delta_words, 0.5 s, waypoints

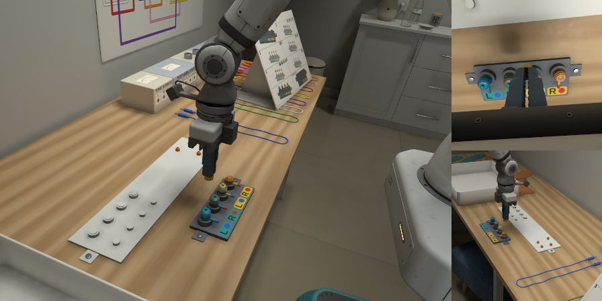R 4 387 553, 0 100 0, 37 0 93, 4. Base. Camera 464, 5 52 85, 100 -10 0

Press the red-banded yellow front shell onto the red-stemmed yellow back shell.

R right 45 down 7 away 39 tipaway 0 close 4 B500500500
